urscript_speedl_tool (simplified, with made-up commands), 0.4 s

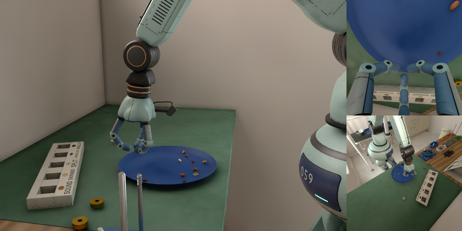R -105 312 832, -12 99 3, -32 -1 -95, 16, tips 0 -16 133, 14 8 132, -14 8 133. Base. Camera 363, 0 25 97, 100 0 0

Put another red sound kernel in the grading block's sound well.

speedl(in_tool([0.237, 0.028, -0.005, 0.00, 0.19, 0.01]), a=5)
rq_move(226)
set_thumb([0.000, 0.000, 0.000])
set_index([0.000, 0.000, 0.000])
set_middle([0.000, 0.000, 0.000])
set_base([0.000, 0.000, 0.000])
